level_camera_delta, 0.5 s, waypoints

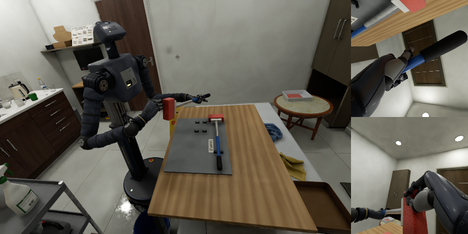R -139 390 815, 56 27 79, 46 -89 -2, 0, tips 11 42 121, 21 50 125, 6 47 68, -10 42 57, -22 42 52. L 154 490 1106, 81 -58 -6, -47 -71 52, 0, tips 64 -97 78, 22 -38 61, 5 -39 53, -12 -38 49, -29 -42 62. Base. Camera 1583, -7 51 86, 99 14 0

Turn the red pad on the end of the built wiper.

R501501499t509542470i510459465m501497497r500500500l500500500 L500500500499500501500t500501502i500498498m500496500r499498497l500499498 B500500500
